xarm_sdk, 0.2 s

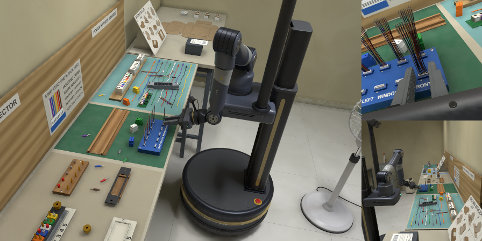R 365 311 45, 94 0 -34, -1 -100 -2, 22. Base. Camera 165 1489 922, 9 -80 -59, -98 -17 8
arm.set_servo_cartesian([365.0, 311.1, 44.6, -176.0, -70.1, -4.3])
arm.set_gripper_position(170)
base.move(0.0, 0.0, 0.0)

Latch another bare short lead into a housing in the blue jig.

arm.set_servo_cartesian([364.0, 311.2, 45.4, -175.8, -70.0, -4.5])
arm.set_gripper_position(217)
base.move(0.0, -0.1, 0.0)
